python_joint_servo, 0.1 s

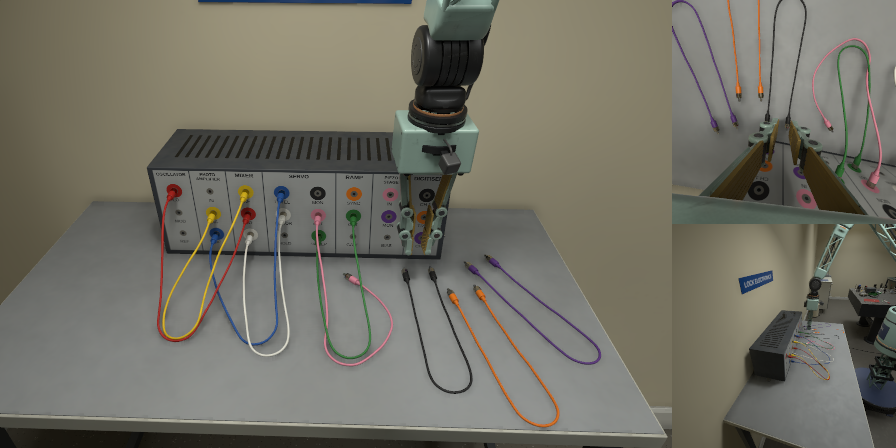R joints -10 43 115 2 19 3, 732 123 101, 5 2 -100, -9 100 2, 22. Torso joints 236. Base. Camera -8 254 619, 84 2 -55, 3 -100 0
arm.servo_j([-0.168, 0.754, 2.003, 0.036, 0.334, 0.049])
arm.gripper.move(0.022)
torso.move(0.236)
base.move(0.000, 0.000, 0.000)

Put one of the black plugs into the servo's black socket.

arm.servo_j([-0.131, 0.794, 2.011, -0.014, 0.284, 0.046])
